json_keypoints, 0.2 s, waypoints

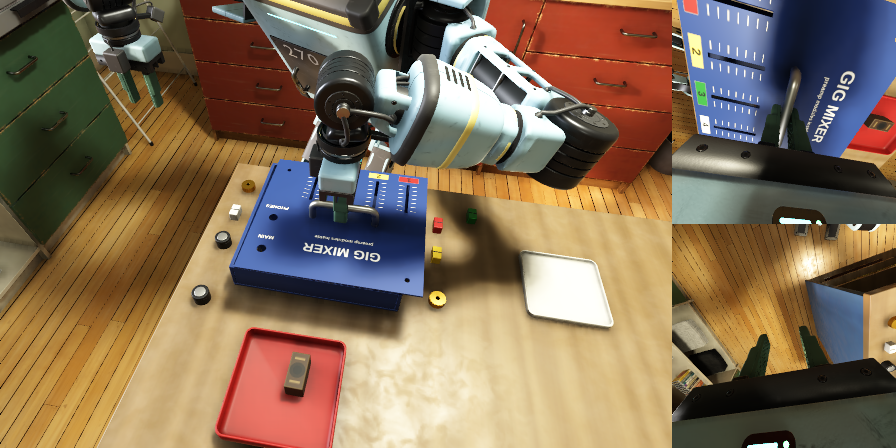R 428 -202 949, 0 1 -100, -33 94 1, 42. L 448 287 947, -1 1 -100, 91 42 -1, 11. Base. Camera 815 520 1420, -54 -36 -76, -57 82 2
{"right": {"points": [428.1, -203.1, 1068.9, 438.0, -231.4, 948.7, 417.6, -172.7, 949.2]}, "left": {"points": [448.7, 286.3, 1066.5, 461.8, 293.9, 946.4, 433.3, 280.7, 946.6]}, "base": [0.0, 0.0, 0.000]}

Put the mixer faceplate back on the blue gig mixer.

{"right": {"points": [427.7, -203.5, 1069.2, 437.8, -231.6, 948.9, 417.4, -172.9, 949.5]}, "left": {"points": [441.3, 259.1, 1064.7, 448.8, 263.8, 944.6, 430.7, 255.5, 944.8]}, "base": [-0.1, 0.0, 0.000]}
